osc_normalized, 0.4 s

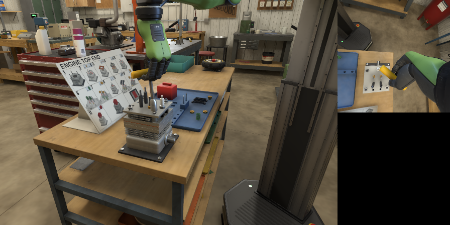R 643 -176 1099, -1 -58 -81, 0 81 -58, 14, tips 15 32 124, 21 61 125, 4 61 126, -13 60 122. Base. Camera 958 321 1240, -55 -72 -42, -79 61 -1

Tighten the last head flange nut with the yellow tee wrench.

[-0.008, 0.004, -0.006, -0.001, -0.003, 0.043, 1.00, -0.004, -0.009, 0.001, 0.000, 0.000, 0.000, 0.000, 0.000, 0.000, 0.000, 0.000, 0.000, 0.000, 0.000, 0.000]
